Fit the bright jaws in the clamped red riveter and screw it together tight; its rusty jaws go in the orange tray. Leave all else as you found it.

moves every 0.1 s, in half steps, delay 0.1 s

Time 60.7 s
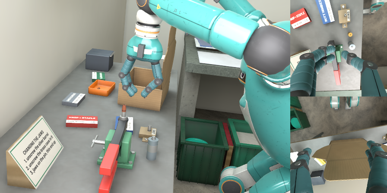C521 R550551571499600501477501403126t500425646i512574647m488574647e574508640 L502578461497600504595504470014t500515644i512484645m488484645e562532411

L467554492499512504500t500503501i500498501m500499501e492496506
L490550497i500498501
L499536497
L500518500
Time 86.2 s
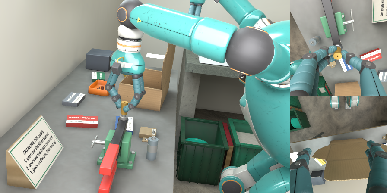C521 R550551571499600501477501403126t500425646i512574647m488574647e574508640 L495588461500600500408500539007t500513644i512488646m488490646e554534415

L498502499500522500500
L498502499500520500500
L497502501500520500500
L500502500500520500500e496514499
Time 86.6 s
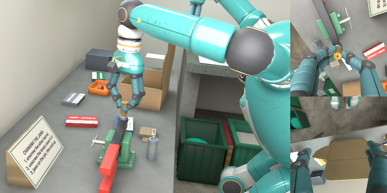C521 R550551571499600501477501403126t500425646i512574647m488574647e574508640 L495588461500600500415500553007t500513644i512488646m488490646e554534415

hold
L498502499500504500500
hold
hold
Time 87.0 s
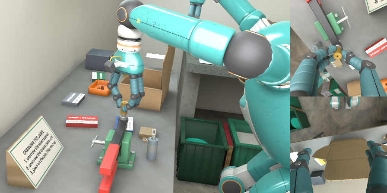C521 R550551571499600501477501403126t500425646i512574647m488574647e574508640 L495588461500600500420500560007t500513644i512488646m488490646e554536415

Lt500490496i500508497m500507497
L498500499499498502500t500497499i500503499m500502499
Lt500501500i500499500m500499500
L498502499500490500500t500502500i500498500m500498500
L498502499500454500500t500503500i500497500m500497500
L499502497500416500500t500504500i500496500m500497500
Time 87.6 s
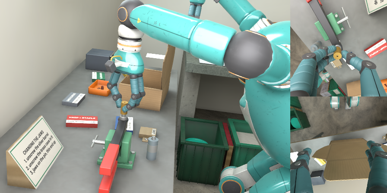C521 R550551571499600501477501403126t500425646i512574647m488574647e574508640 L495588461500600500418500558010t500515645i512486646m488488646e554536415

L499500497500398500500m500497500
L501500498500396500500t500501500
L501500498502394501500
L501500498502394501500t500501500m500498500
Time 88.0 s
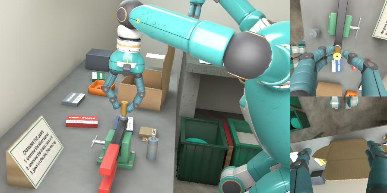C521 R550551571500600501477501403126t500425646i512574647m488574647e574508640 L495588461500600500400500494017t500518645i512483646m488484646e554536415

L501498498500394500500i500499500m500498500
L500500500500394500500m500498500
L502500501500394500500t500501500m500498500
L503500499503394499500i500499500
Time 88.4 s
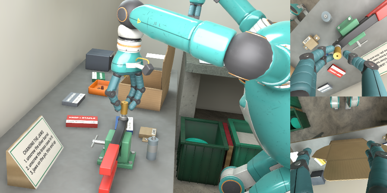C521 R550551571500600501477501403126t500425646i512574647m488574647e574508640 L495588461500600500434500425019t500519645i512482646m488482646e554536415

L503500499502394501500
L503500499500394500500
L502500501500394500500e502492501
L502500501500392500500
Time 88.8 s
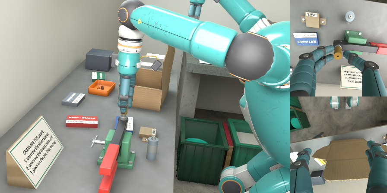C521 R550551571500600501477501403126t500425646i512574647m488574647e574508640 L495588461500600500506500400021t500519645i512481646m488481646e554537414

L502498501502392501500t500501500
L502500501502394501500
L499500502500394500500
L499500502501394498500
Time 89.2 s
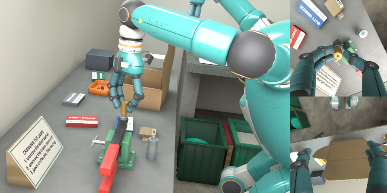C521 R550551571500600501477501403126t500425646i512574647m488574647e574508640 L496588461500600500575500433021t500520645i512481646m488481646e555536414

L499500502502394501500
L501500503500394500500
L501500503500394500500
L499500502500394500500t500497500i500504500m500503500
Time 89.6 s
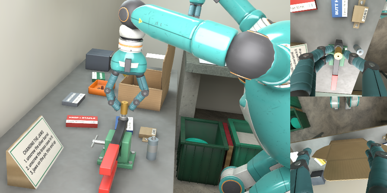C521 R550551571500600501477501403126t500425646i512574647m488574647e574508640 L496588461500600500600500505022t500520645i512481646m488481646e554536414

L499500502502394501500m500504500
L499500502502400501500t500497500i500504500m500504500e501492503
L500500500500438500500t500497500i500505500m500504500
Lt500497500m500504500
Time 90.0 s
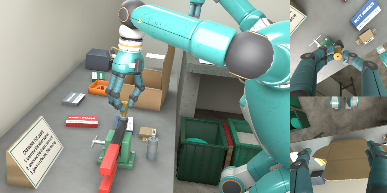C521 R550551571500600501477501403126t500425646i512574647m488574647e574508640 L496588462500600500568500573016t500518645i512484646m488484646e554536415

Lt500497501i500504500m500504500
L500500500500510500500t500497501i500505500m500505500
L500500500500548500500t500499499i500502499m500502499
L500500500500590500500t500493496i500506497m500505497
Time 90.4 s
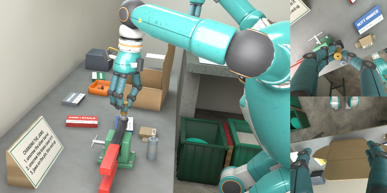C521 R550551571499600501477501403126t500425646i512574647m488574647e574508640 L496587461500600500563500578011t500515646i512488647m488487647e554535415

L501500498500610500500t500488494i500509496m500509496
L501500498500612500500t500486494i500509496m500510496
L501500498500612500500
L499500497500614500500i500508497
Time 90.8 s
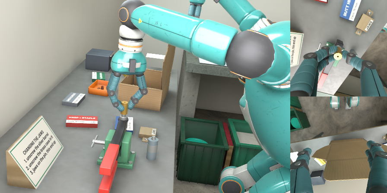C521 R550551571500600501477501403126t500425646i512574647m488574647e574508640 L496588461500600500599500516007t500514644i512490646m488488646e555536414

L499500497500614500500m500510496
L499500497497614501500
L497500497497614501500
L496500499500614500500
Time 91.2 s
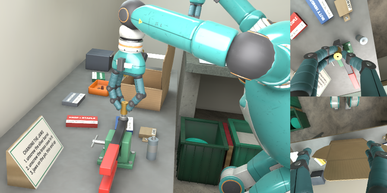C521 R550551571499600501477501403126t500425646i512574647m488574647e574508640 L496588461500600500578500438007t500514644i512490646m488488646e555536414

L496500499500614500500e499496502
L496500499500614500500
L496500501498612499500
L496500501498614499500
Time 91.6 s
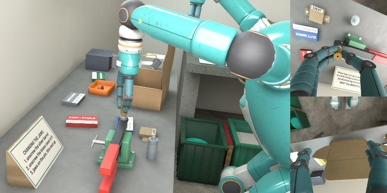C521 R550551571500600501477501403126t500425646i512574647m488574647e574508640 L496588461500600500506500400007t500513644i512490646m488488646e555536414

L496500501500614500500
L496500501500614500500
L497500503499614502500
L497500503499614502500
